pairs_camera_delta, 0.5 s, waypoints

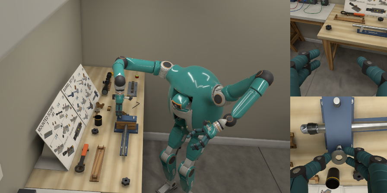R -170 105 1906, -6 86 51, -1 51 -86, 24, tips 0 -22 145, 12 18 146, -12 20 147. L 252 245 1576, -85 51 13, -16 -49 85, 71, tips 0 45 145, 12 -44 147, -12 -44 146. Base. Camera 1186, 7 -86 -50

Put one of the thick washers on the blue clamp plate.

R: position x=+7 y=+15 z=+8 rotation rx=+0.0 ry=+0.1 rz=-0.1 grip=-15 thumb thumb_x=+0 thumb_y=+4 thumb_z=-1 index index_x=+0 index_y=-1 index_z=-1 middle middle_x=+0 middle_y=-3 middle_z=-1 | L: position x=+0 y=+0 z=+0 rotation rx=-0.3 ry=+0.4 rz=+0.2 grip=+1 thumb thumb_x=+0 thumb_y=+1 thumb_z=+0 index index_x=+0 index_y=+0 index_z=+0 middle middle_x=+0 middle_y=-1 middle_z=+0 | base forward=-1 left=+0 turn_left=+0.1
